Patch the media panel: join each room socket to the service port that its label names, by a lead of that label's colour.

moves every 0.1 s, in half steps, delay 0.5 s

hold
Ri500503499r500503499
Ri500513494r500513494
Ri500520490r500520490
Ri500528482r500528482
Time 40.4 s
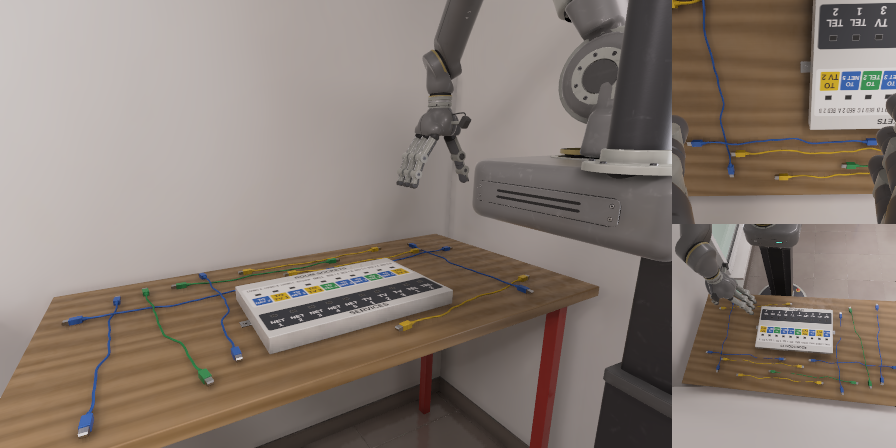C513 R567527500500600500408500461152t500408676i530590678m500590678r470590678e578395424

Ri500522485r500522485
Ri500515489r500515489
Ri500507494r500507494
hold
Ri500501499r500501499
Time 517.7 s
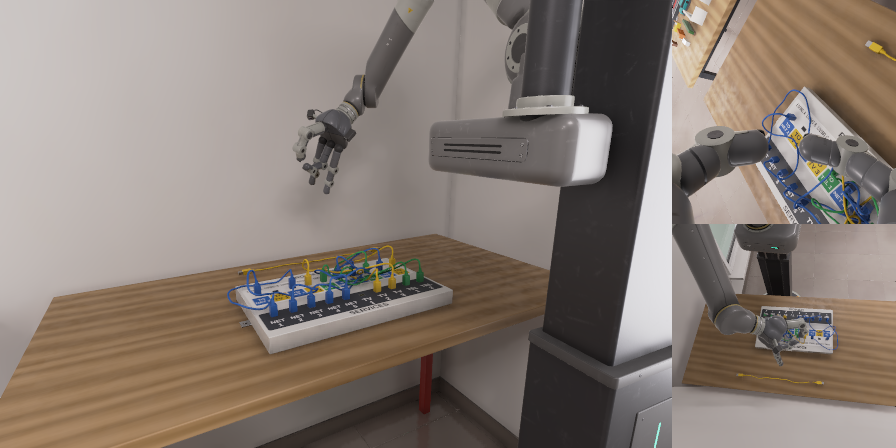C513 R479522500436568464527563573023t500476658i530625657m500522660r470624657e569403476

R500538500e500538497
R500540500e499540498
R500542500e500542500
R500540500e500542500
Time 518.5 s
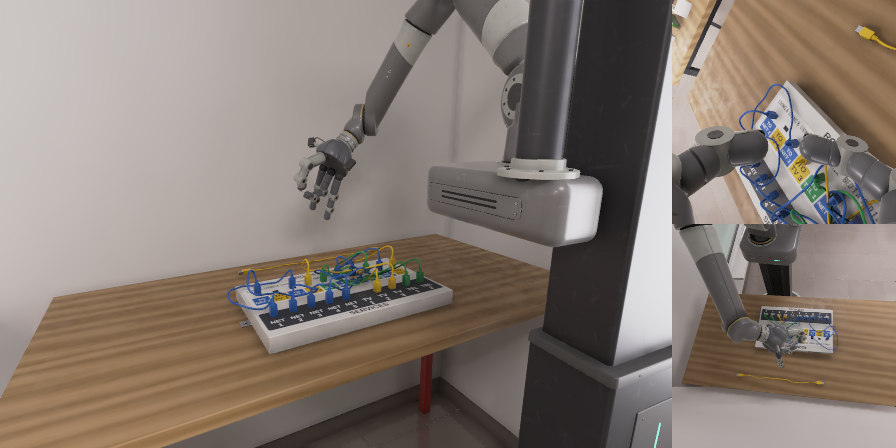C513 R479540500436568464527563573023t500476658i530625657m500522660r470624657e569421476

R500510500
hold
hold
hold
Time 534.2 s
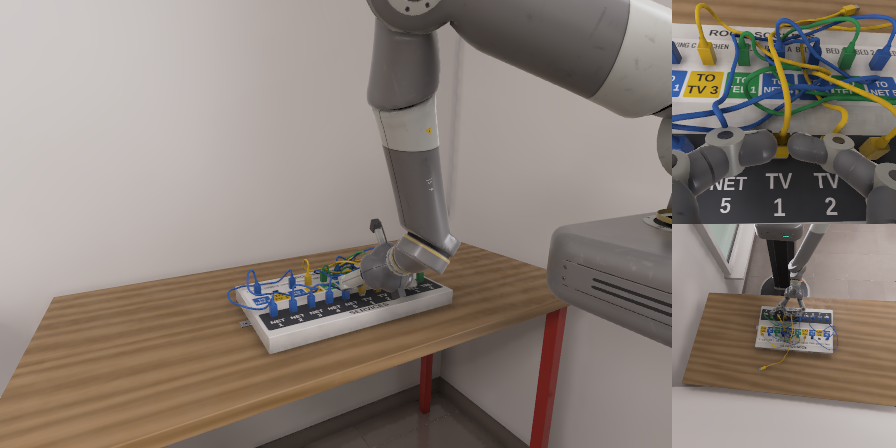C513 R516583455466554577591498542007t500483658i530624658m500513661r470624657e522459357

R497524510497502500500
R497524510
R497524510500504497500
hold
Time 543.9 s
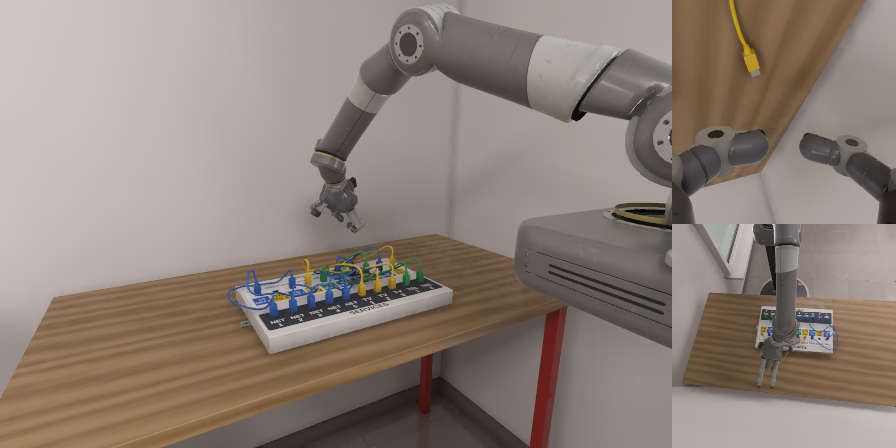C513 R508573538518580558426473561022t500476658i530625657m500522660r470623659e541466428

hold
hold
R502512503
R502522506498502501500
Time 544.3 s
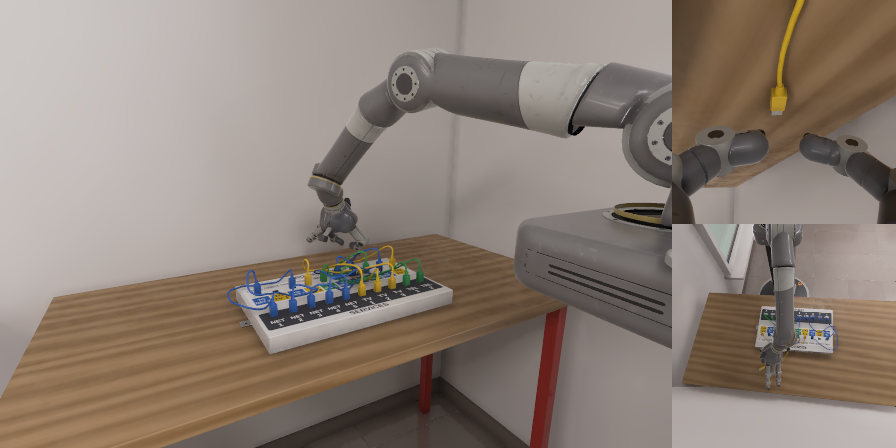C513 R509587539521582553415488552022t500476658i530625657m500522660r470623659e541478433

R500526507
R499524506500502500500
R500524500
R500522500
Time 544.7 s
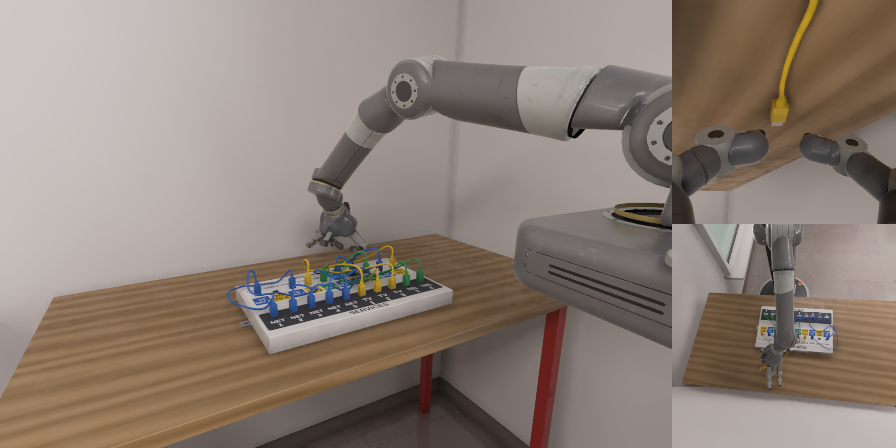C513 R509589539521582553415489551022t500476658i530625657m500522660r470623659e541479433

R500520500
R500514500
R500508500
hold
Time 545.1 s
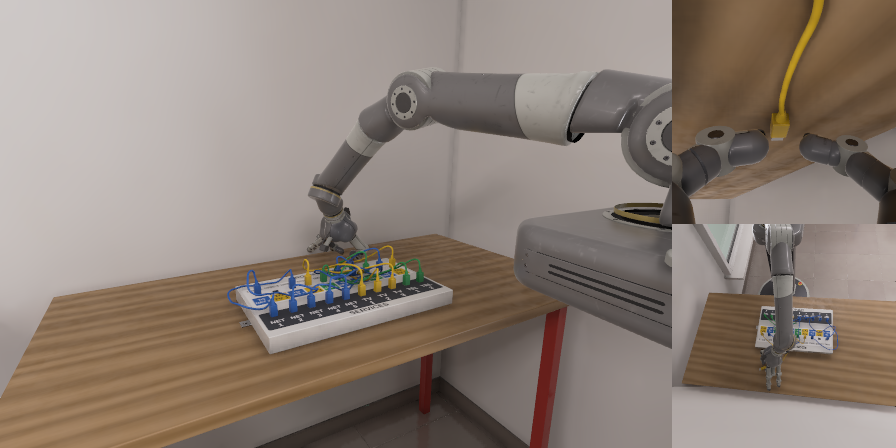C513 R509594540522582552416489553022t500476658i530625657m500522660r470623659e541485435

hold
R500502500t500504501m500495500r500502498
R500500500
Rt500504500m500495500
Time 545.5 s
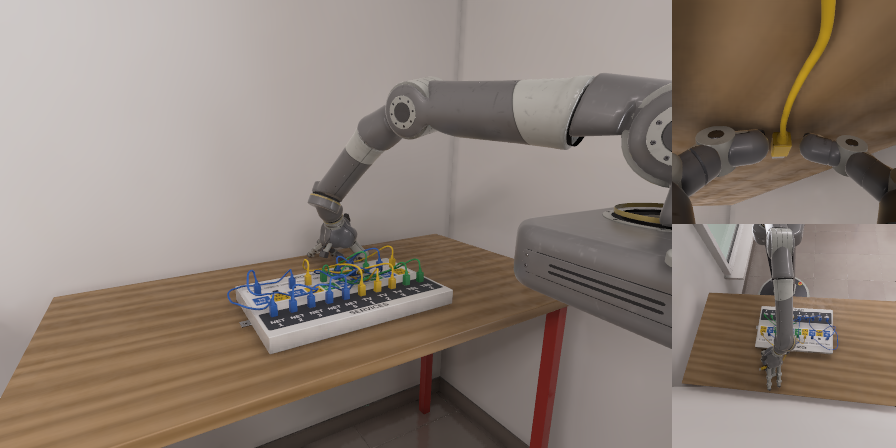C513 R509598540522582553416489553022t500476658i530625657m500522660r470623659e541488435

Rt500504500m500495500
Rm500495500
Rt500503500m500495500
Rt500504500m500495500
Rt500502498m500495497r500502498
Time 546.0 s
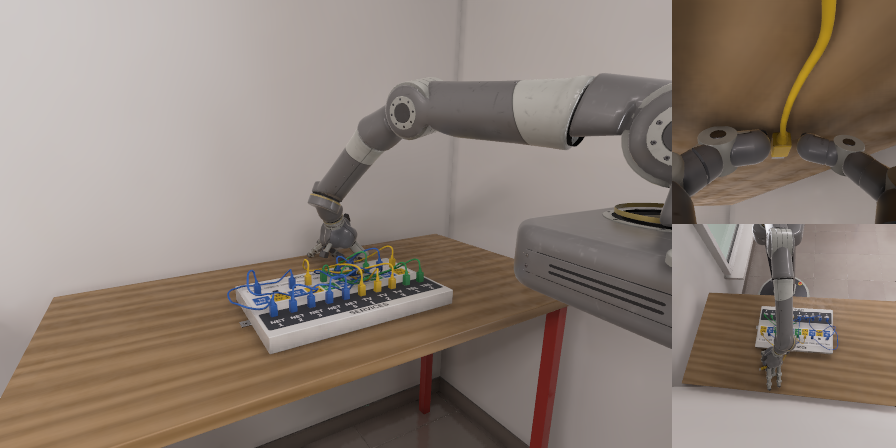C513 R509598540522582552416489553016t500479658i530625657m500518660r470622659e541487435

R500496500i500498502r500501499
R500482500t500504497i500497503m500493496r500499500
R499460498501502502500i500496504r500499501
R498426494503504508500t500505498i500495504m500492497r500498502
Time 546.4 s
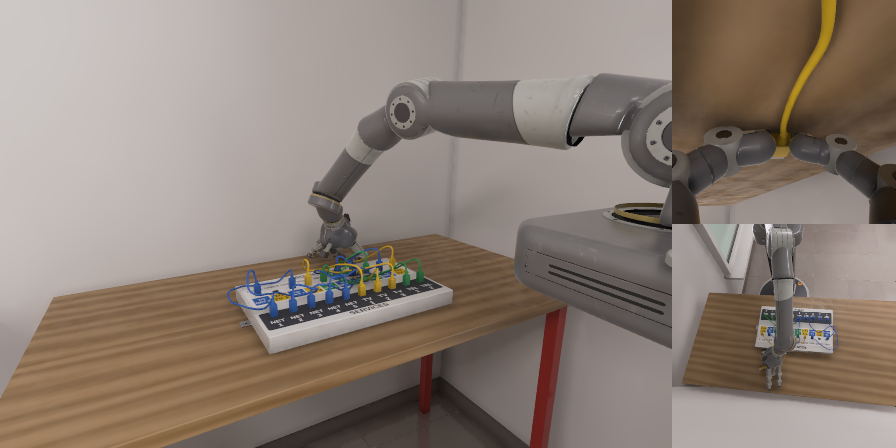C513 R509598540522582552416489553008t500482658i530625657m500513661r470622659e541487435

R495400486503506518500t500506497i500494504m500492496r500498501
R490390473501512532500i500496503m500491495r500497502
R486394461499518546500t500507497i500499501m500490495r500497502
R480408450498522554500t500507496m500489494r500494504
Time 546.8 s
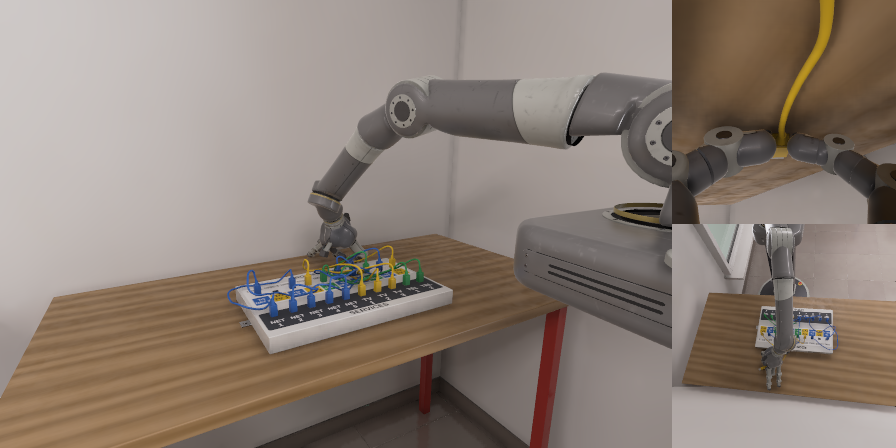C513 R509594540522582553416488553008t500482658i530622659m500513660r470618663e541484434

R473424440496524558500t500508496
R470444435493524558500i500502498m500488493
R467458432491526559500m500487492r500497502
R464468427491528559500t500509495m500486492
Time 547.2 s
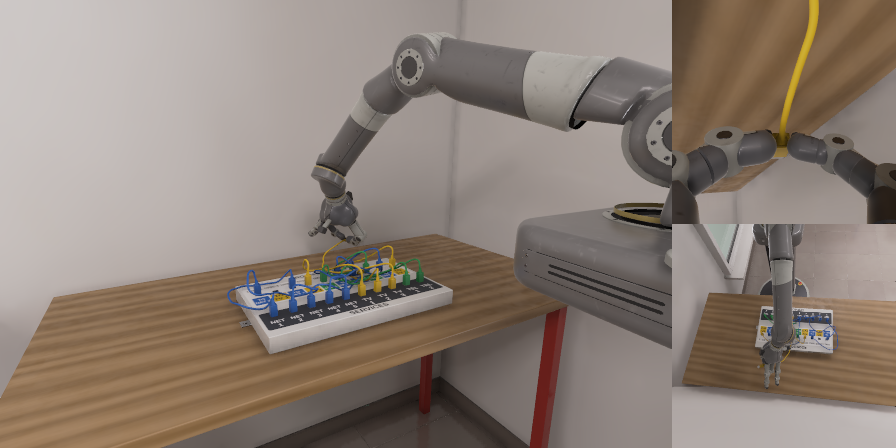C513 R507574536510584553423473558007t500482658i530612667m500513661r470616664e547458429

R458474424491528559500
R454482417490530557500t500510494m500485491
R453488416489530556500
R451492414491530552500t500511493m500484490r500498501
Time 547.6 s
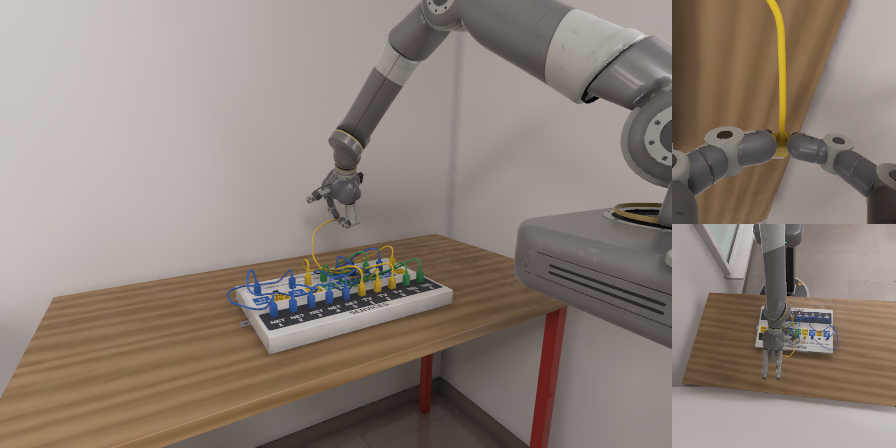C513 R500559523483584552453447570007t500482658i530614666m500513661r470611668e557438421

R451496417492530546500
R451500420494530542500t500512493i500504497m500482489r500498501
R454506424495528536500
R455510429497526532500t500513492m500481488r500498501
